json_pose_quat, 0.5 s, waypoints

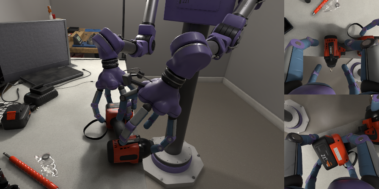R 621 -159 55, 6 23 -97, 85 -53 -7, 127, tips 0 -69 178, 57 -3 179, 8 77 178, -54 1 178. L 763 -17 111, 19 -38 -90, -20 -92 35, 119, tips 0 70 179, 69 0 179, 0 -69 179, -69 0 179. Camera 1173 144 466, -83 -31 -46, -39 92 7
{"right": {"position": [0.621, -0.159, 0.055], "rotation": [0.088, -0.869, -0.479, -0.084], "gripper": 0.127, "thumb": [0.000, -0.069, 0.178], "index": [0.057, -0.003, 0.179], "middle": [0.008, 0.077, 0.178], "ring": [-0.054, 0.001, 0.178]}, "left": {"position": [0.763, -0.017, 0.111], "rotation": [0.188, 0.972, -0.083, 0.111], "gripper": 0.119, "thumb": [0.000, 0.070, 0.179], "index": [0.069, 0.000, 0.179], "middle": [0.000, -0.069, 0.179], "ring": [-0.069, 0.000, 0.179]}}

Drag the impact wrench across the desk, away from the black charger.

{"right": {"position": [0.621, -0.161, 0.055], "rotation": [0.094, -0.874, -0.469, -0.083], "gripper": 0.148, "thumb": [0.000, -0.085, 0.178], "index": [0.085, 0.001, 0.178], "middle": [-0.002, 0.084, 0.179], "ring": [-0.086, 0.000, 0.178]}, "left": {"gripper": 0.120, "index": [0.070, 0.000, 0.179], "middle": [0.000, -0.070, 0.179], "ring": [-0.070, 0.000, 0.179]}}
